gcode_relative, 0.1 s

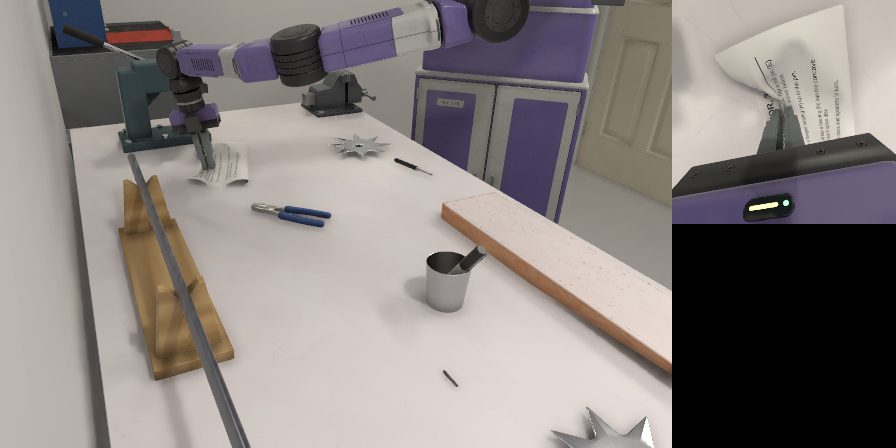R 392 -630 15, -7 15 -99, -39 90 17, 6. Camera 1510 117 541, -83 -30 -47, -34 94 1

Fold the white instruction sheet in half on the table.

G91 G1 X-1.1 Y1.9 Z0.8 A0.1 B-0.2 C0.0 S23.7
